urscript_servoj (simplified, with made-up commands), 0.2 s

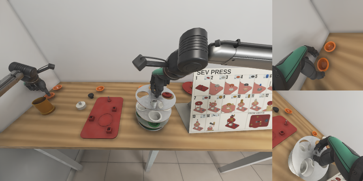R joints 115 50 -90 130 72 -83 75, 436 -84 188, -1 0 -100, 99 11 -1, 16, tips 15 32 124, 24 64 125, 6 62 125, -10 43 56, -22 42 51. L joints 61 57 -38 64 35 -75 52, 599 586 55, 1 2 -100, -59 -81 -2, 65, tips 15 -7 124, 23 -86 125, 7 -87 125, -10 -40 66, -22 -39 59. Torso joints 237. Base. Head 0 32. Camera 148 0 438, 77 0 -64, 0 -100 0
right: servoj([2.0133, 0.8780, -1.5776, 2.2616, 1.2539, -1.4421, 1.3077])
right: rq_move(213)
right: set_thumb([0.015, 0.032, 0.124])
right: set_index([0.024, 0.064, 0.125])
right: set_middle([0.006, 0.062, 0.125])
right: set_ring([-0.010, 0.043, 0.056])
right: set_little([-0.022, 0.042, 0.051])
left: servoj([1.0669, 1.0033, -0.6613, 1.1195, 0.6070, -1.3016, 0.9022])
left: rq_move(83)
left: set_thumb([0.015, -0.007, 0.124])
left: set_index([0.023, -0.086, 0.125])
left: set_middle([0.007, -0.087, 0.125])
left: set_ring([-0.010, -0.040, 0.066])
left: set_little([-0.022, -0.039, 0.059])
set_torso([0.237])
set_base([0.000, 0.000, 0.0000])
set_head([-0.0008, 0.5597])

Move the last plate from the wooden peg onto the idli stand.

right: servoj([2.0110, 0.8780, -1.5790, 2.2652, 1.2507, -1.4418, 1.3117])
right: rq_move(254)
right: set_thumb([0.019, 0.060, 0.112])
right: set_index([0.021, 0.044, 0.118])
right: set_middle([0.005, 0.050, 0.120])
right: set_little([-0.021, 0.042, 0.051])
left: rq_move(82)
left: set_thumb([0.015, -0.006, 0.124])
left: set_middle([0.007, -0.088, 0.125])
left: set_ring([-0.010, -0.040, 0.065])
left: set_little([-0.021, -0.039, 0.059])
set_base([0.000, 0.000, 0.0001])
